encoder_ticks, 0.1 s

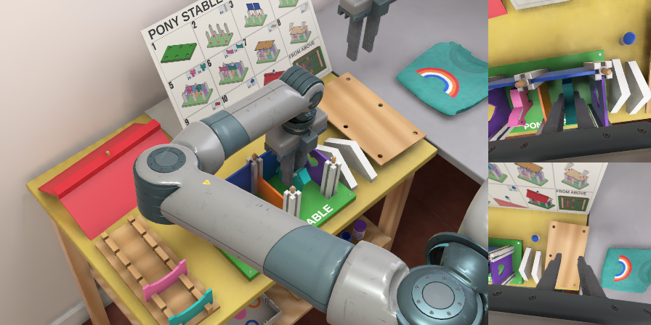R joints 90 52 -83 104 -89 96 -121, 598 -313 913, 0 0 -100, -13 -99 0, 37. L joints 86 15 -98 105 83 -83 -93, 522 -18 790, 0 0 -100, -7 -100 0, 20. Torso joints 620. Base. Camera -26 666 1908, 45 -44 -78, -70 -71 0
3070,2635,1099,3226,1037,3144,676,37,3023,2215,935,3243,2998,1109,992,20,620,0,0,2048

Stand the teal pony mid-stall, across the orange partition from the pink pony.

3070,2635,1099,3226,1037,3144,675,37,3018,2215,932,3240,2992,1112,991,0,619,0,0,2048
